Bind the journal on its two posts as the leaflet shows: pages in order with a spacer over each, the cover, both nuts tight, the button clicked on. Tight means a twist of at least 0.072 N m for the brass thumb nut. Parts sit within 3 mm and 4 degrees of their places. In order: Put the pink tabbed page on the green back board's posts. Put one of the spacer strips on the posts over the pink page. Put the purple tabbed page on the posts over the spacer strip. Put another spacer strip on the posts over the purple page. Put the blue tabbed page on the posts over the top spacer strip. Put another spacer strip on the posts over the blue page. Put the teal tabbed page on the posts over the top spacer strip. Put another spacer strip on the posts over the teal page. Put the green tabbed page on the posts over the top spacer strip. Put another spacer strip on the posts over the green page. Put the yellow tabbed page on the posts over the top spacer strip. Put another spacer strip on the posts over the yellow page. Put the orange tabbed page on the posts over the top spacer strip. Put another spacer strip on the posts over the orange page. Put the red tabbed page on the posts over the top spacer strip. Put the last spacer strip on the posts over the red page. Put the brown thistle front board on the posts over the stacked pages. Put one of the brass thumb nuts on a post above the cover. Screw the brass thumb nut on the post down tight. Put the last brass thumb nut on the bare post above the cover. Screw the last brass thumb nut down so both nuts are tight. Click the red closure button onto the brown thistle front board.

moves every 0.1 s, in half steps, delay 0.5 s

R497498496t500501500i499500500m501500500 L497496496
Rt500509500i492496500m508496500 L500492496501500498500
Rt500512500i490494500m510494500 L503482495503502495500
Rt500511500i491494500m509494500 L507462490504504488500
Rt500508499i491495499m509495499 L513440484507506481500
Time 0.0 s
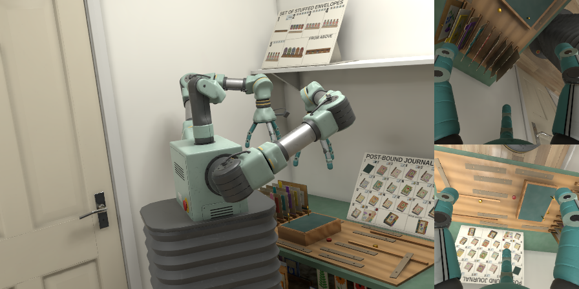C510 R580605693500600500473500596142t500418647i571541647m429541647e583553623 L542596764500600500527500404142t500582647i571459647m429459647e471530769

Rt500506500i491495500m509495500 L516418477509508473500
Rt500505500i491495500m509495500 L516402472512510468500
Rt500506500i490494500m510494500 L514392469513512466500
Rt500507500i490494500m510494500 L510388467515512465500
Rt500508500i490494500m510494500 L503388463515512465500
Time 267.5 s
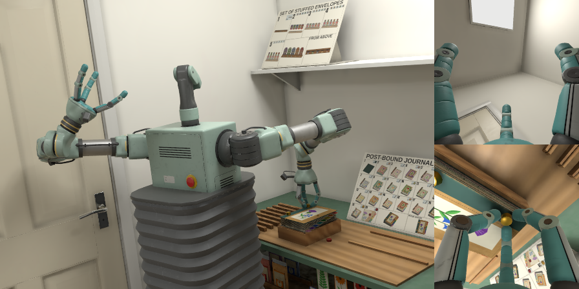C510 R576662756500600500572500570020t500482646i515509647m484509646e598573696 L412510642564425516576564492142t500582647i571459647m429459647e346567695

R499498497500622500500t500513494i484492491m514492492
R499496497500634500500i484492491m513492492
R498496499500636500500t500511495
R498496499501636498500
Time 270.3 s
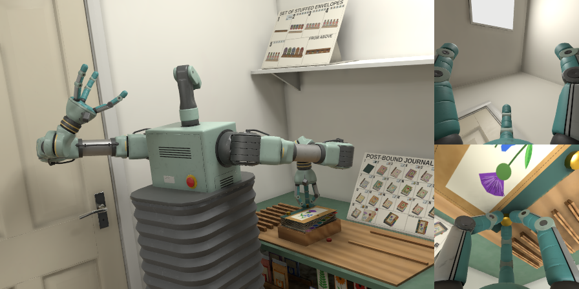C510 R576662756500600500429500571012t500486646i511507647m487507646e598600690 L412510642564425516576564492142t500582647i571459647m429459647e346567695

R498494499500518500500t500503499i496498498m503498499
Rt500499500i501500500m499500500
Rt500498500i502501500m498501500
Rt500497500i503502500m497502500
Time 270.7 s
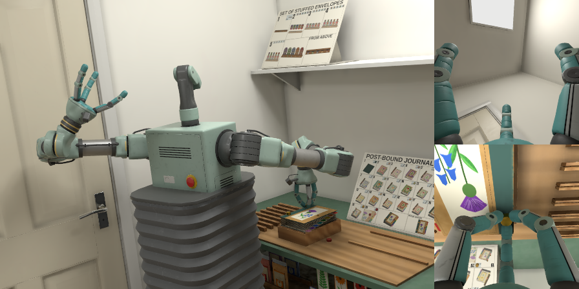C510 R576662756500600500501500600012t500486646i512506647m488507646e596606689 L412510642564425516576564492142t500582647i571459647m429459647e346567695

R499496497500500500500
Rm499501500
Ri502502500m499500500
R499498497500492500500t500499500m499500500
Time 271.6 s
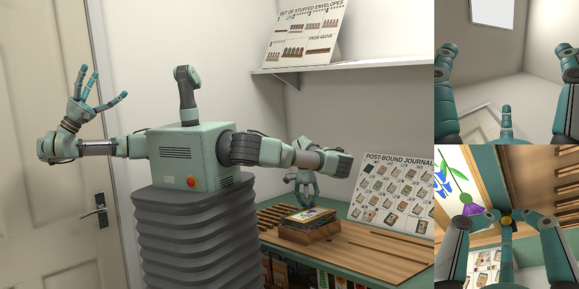C510 R576662756499600500516500599021t500481647i516508647m484509646e596608689 L412510642564425516576564492142t500582647i571459647m429459647e346567695

R498496499500364500500
R498496499500364500500
R499496497500364500500
R499498497500364500500
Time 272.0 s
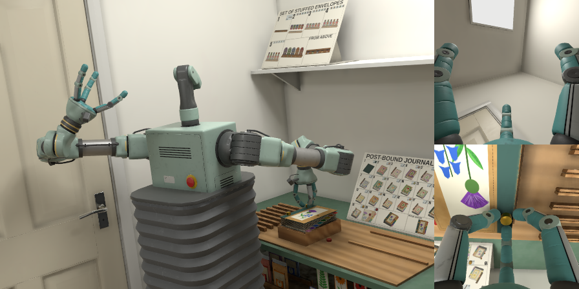C510 R576662756500600500473500596023t500481647i517510647m483509646e597604689 L412510642564425516576564492142t500582647i571459647m429459647e346567695

R499496497500364500500
R498496499500364500500
R498496499500364500500
R498498499500364500500
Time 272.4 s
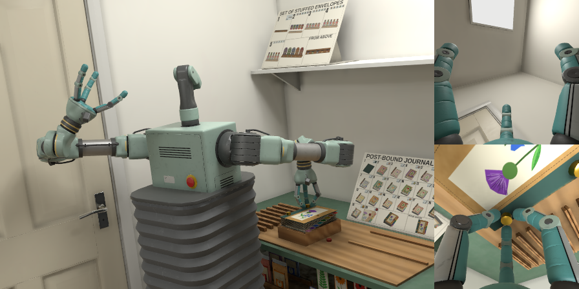C510 R576662756500600500416500554023t500481647i517510647m483509646e599598690 L412510642564425516576564492142t500582647i571459647m429459647e346567695

R501498498500364500500
R499498497500364500500
R499496497500364500500
R499496497500364500500
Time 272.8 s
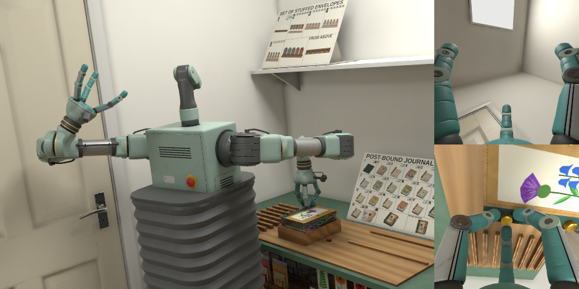C510 R576662756500600500406500465023t500481647i517510647m483509646e599591691 L412510642564425516576564492142t500582647i571459647m429459647e346567695

R499498497500364500500
R499498497502364501500
R499498497500364500500
R498496499500364500500
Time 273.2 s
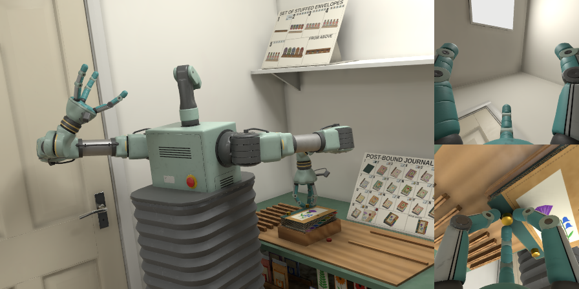C510 R576662756500600500463500407023t500481647i517510647m483509646e599586692 L412510642564425516576564492142t500582647i571459647m429459647e346567695

R498496499500364500500
R498496499500364500500
R499498497500364500500
R501496498500364500500
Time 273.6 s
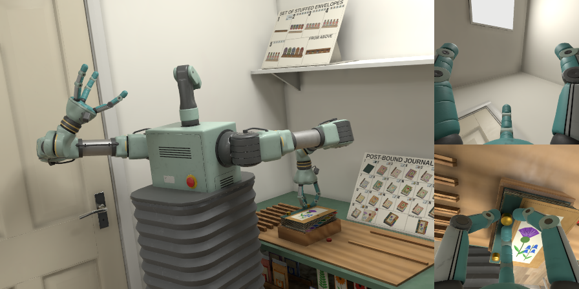C510 R576662756500600500543500410023t500481647i517510647m483509646e599581693 L412510642564425516576564492142t500582647i571459647m429459647e346567695

R499498497499364502500
R501496498500364500500
R498498499500370500500t500504500i495497499m503498500
R499498497500406500500t500505500i494497499m504498500
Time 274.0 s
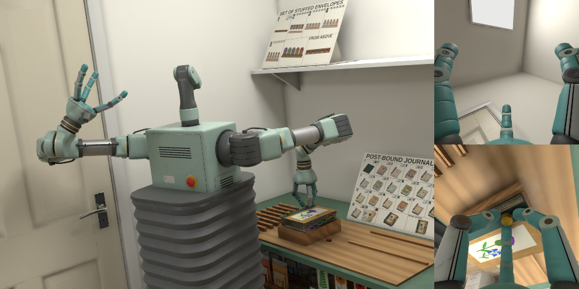C510 R576662756500600500592500461023t500481647i517510647m483509646e599577695 L412510642564425516576564492142t500582647i571459647m429459647e346567695

R498500499500450500500t500505500
R499500497500482500500t500505500i496498500m504498500
R499500497500502500500t500502499i498498499m502499499
R501500498500542500500t500506497i493495496m508496496
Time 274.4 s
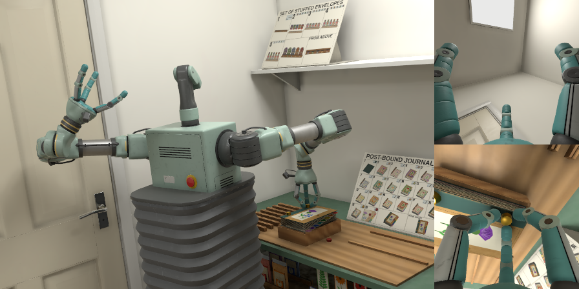C510 R576662756500600500586500551023t500481647i517510647m483509646e598573696 L412510642564425516576564492142t500582647i571459647m429459647e346567695

R501500498500588500500t500510494i487492492m513493492
R501498498500622500500t500509496i489494494m510494494
R499498497500634500500t500509496m510493495
R499498497500636500500t500510495i488494493m510493494
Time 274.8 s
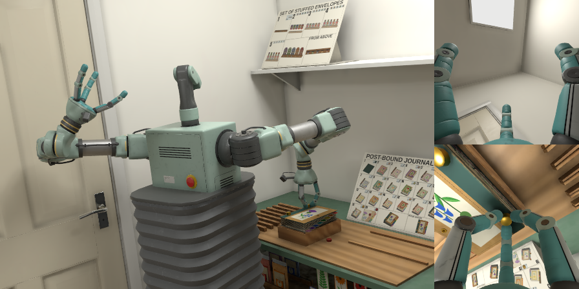C510 R576662756500600500557500582015t500485647i513508647m486508647e597572697 L412510642564425516576564492142t500582647i571459647m429459647e346567695

R499498497500636500500t500511494i486493492m512492493
R499496497500636500500t500512494i486492491m513491492
R499496497501636498500
R498496499501636498500
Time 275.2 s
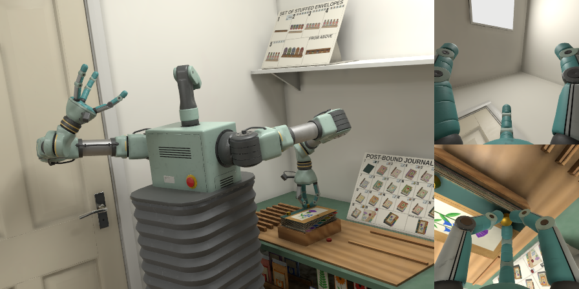C510 R576662756500600500585501552013t500485646i512507646m488508646e598573696 L412510642564425516576564492142t500582647i571459647m429459647e346567695

R498498499500636500500
R498496499500636500500
R498496499500636500500
R498496499500634500500e503534490
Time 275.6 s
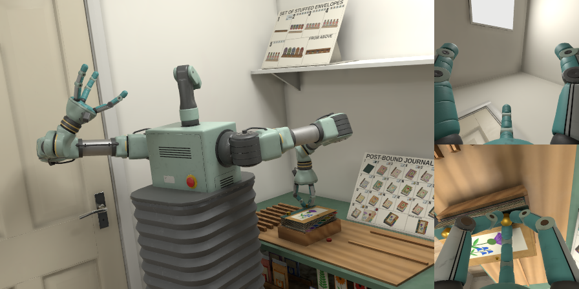C510 R576662756499600500596501473012t500486646i512507646m488508646e599577695 L412510642564425516576564492142t500582647i571459647m429459647e346567695

R498496499500634500500
R498498499500636500500
R498496499500636500500
R498496499500636500500
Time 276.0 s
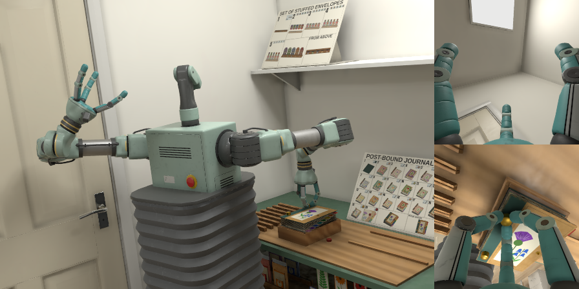C510 R576662756500600500545500411012t500486646i512507646m488508646e599581693 L412510641564425516576564492142t500582647i571459647m429459647e346567695

R498496499500636500500
R498498499498636499500
R498496499498636499500
R498496499500634500500
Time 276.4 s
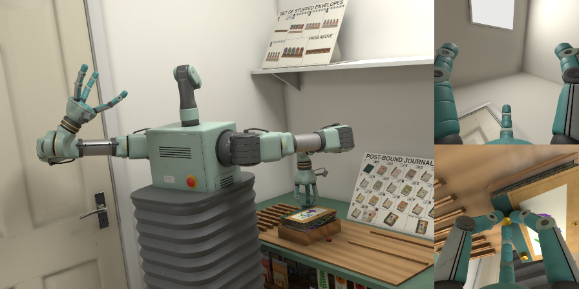C510 R576662756500600500465500406012t500486646i512507646m488508646e600587692 L412510641564425516576564492142t500582647i571459647m429459647e346567695

R500496500501634498500
R501496498501634498500
R501496498500636500500
R501496498500636500500
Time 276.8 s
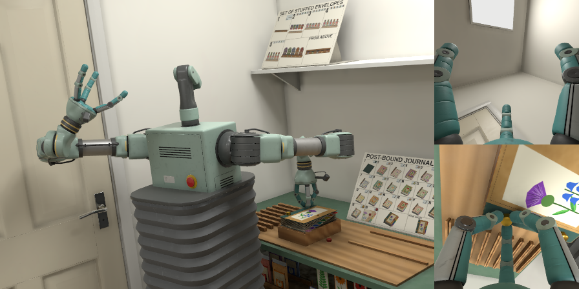C510 R576662756500600500407500462012t500486646i512507646m488508646e599592691 L412510641564425516576564492142t500582647i571459647m429459647e346567695

R501496498500636500500
R499498497500636500500
R499496497500628500500
R499496497500592500500
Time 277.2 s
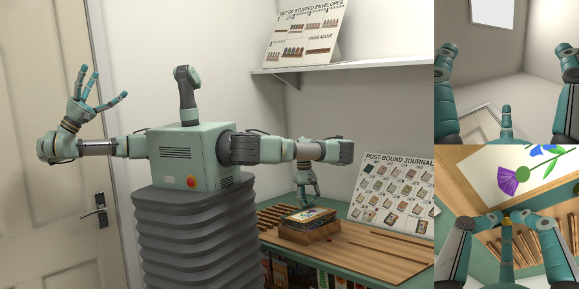C510 R576662756500600500409500542012t500486646i512507646m488508646e598598690 L412510641564425516576564492142t500582647i571459647m429459647e346567695

R501496498500550500500t500508496i489493494m509493495
R499496497500518500500t500503498i496497498m503497498
R499494497500506500500t500499500i501500500m499500500
R499494497t500498500i502501500m498501500
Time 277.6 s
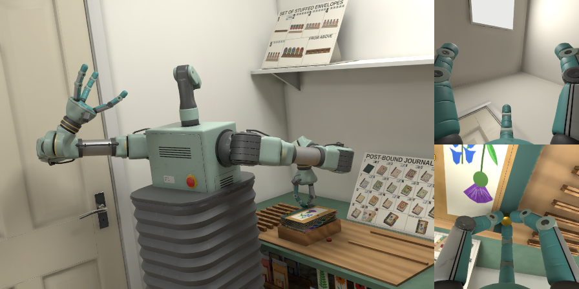C510 R576662756500600500470500595012t500486646i512507646m488508646e597604689 L412510642564425516576564492142t500582647i571459647m429459647e346567695

Rt500497500i502502500m497502500
hold
Rm499501500
Rt500499500i501501500m499500500
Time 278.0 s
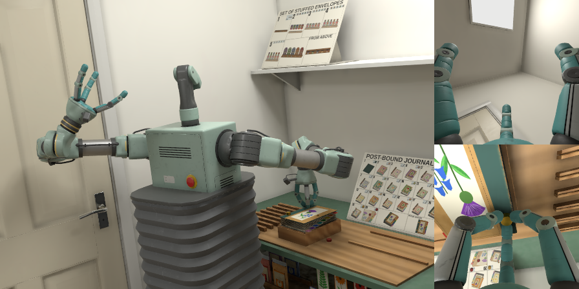C510 R576662756500600500511500599013t500485646i513507646m488508646e596608689 L412510642564425516576564492142t500582647i571459647m429459647e346567695

R498498499500494500500t500499500i502501500
R498498499500458500500t500499500m499500500
R498498499500416500500
R499496497501384498500t500499500
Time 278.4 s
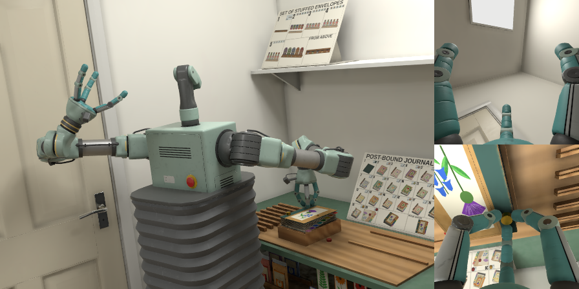C510 R576662756499600500512500599020t500482646i515509646m485510646e596608689 L412510642564425516576564492142t500582647i571459647m429459647e346567695

R499496497500374500500m499500500
R499496497500372500500
R499498497500372500500
R499498497500372500500
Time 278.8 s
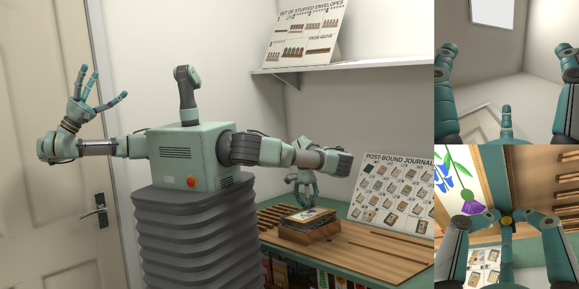C510 R576662756500600499499501600022t500481646i517510646m484510646e596607689 L412510642564425516576564492142t500582647i571459647m429459647e346567695

R498498499500372500500
R498496499500372500500
R498496499502372501500
R499496497500372500500
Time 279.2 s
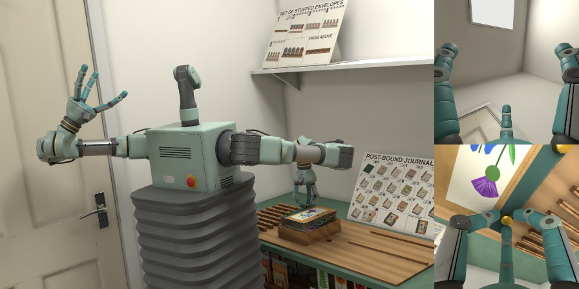C510 R576662756500600499431501572023t500480646i517510646m483510646e598601690 L412510642564425516576564492142t500582647i571459647m429459647e346567695

R499498497500372500500
R498496499500372500500
R498498499500372500500
R498496499500372500500
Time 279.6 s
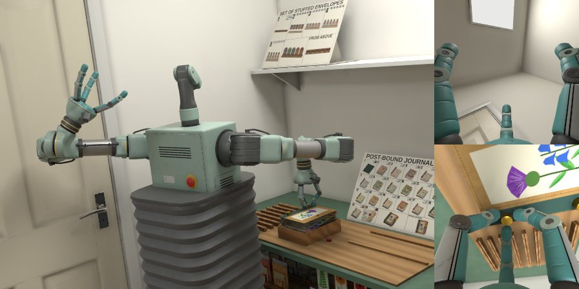C510 R576662756501600500400501502023t500480646i517510646m483510646e599595690 L412510642564425516576564492142t500582647i571459647m429459647e346567695

R501496498500372500500
R499496497500372500500
R499496497500374500500
R499498497500374500500
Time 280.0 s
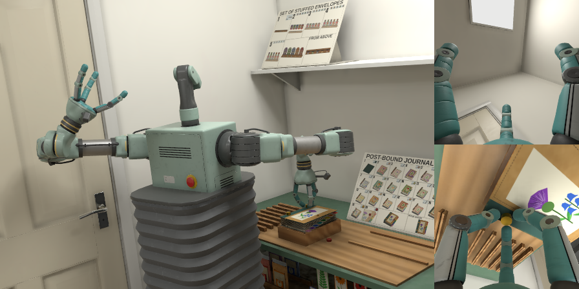C510 R576662756501600500427500431023t500480646i517510646m483510646e599589691 L412510642564425516576564492142t500582647i571459647m429459647e346567695

R501498498500372500500
R499498497500372500500
R498496499500372500500
R498496499500372500500
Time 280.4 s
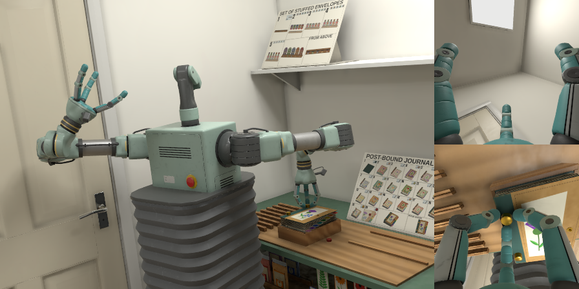C510 R576662756500600500497500400023t500480646i517510646m483510646e599584692 L412510642564425516576564492142t500582647i571459647m429459647e346567695

R498496499500372500500
R499498497499372502500
R499498497500372500500
R499498497500372500500
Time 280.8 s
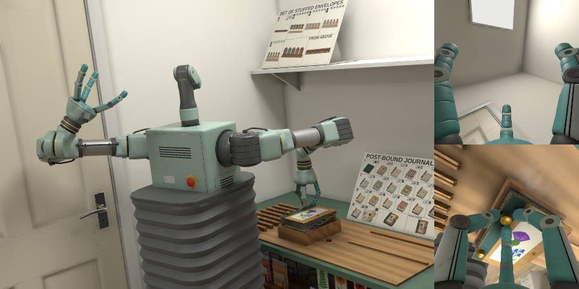C510 R576662756500600500568500426023t500480646i517510646m483510646e599580693 L412510642564425516576564492142t500582647i571459647m429459647e346567695

R499496497500372500500
R498496499500372500500
R498498499500380500500t500504500i497498500m503499500
R498500499500414500500i496497500m503498500
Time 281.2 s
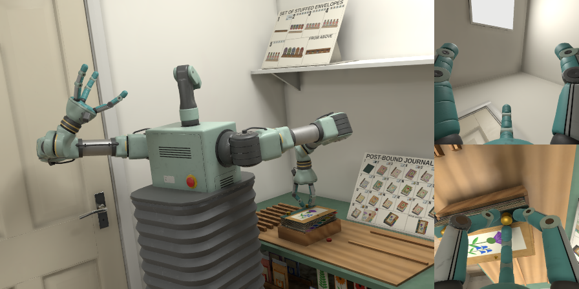C510 R576662756500600500600500495023t500480646i517510646m483510646e598576695 L412510642564425516576564492142t500582647i571459647m429459647e346567695

R501500498500454500500t500504500
R501500498500482500500t500504500i496498500m503498500
R501500498500500500500t500500501i496498500m503498500
R499498497500542500500t500499500i499500500m504498500
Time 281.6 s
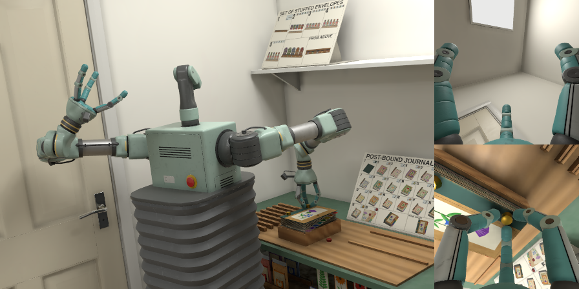C510 R576662756500600500574500567023t500480646i517510646m483510646e598573696 L412510642564425516576564492142t500582647i571459647m429459647e346567695

R499498497500590500500t500504498i496497497m503498498
R499498497500624500500t500509495i490495494m508495495
R499498497500634500500t500513494i485492491m514492491
R499498497500636500500i485492491
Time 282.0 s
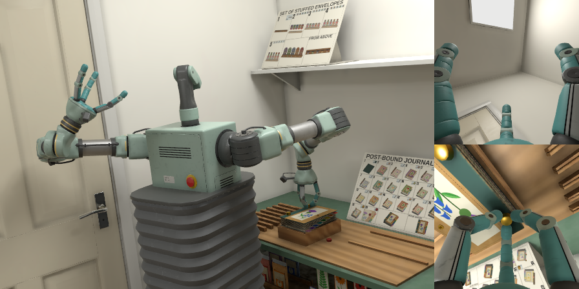C510 R576662756500600500551500586015t500484647i513508647m486508646e597572697 L412510642564425516576564492142t500582647i571459647m429459647e346567695

R499498497500636500500
R499496497500636500500i485493492m513491492
R499496497500636500500
R499496497501636498500
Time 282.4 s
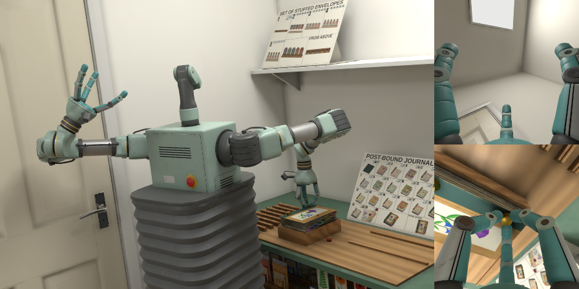C510 R576662756500600500587500549013t500485646i513507646m488508646e597573696 L412510642564425516576564492142t500582647i571459647m429459647e346567695

R499496497501638498500
R499498497500638500500
R498498499500636500500
R498496499500636500500
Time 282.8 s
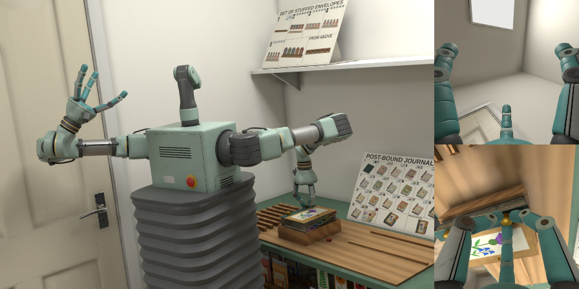C510 R576662756499600500598501479012t500486646i512506646m488508646e598577695 L412510642564425516576564492142t500582647i571459647m429459647e346567695

R498496499500636500500
R498496499500636500500
R498496499500636500500
R498496499500636500500i485494492
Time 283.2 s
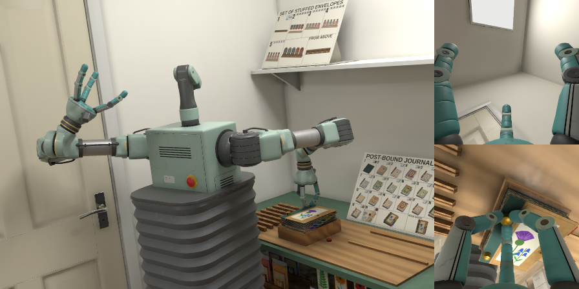C510 R576662756500600500541500409012t500486646i512506646m488508646e599581693 L412510642564425516576564492142t500582647i571459647m429459647e346567695

R498496499500636500500
R498498499500636500500e497536496
R498496499500636500500
R498496499500636500500
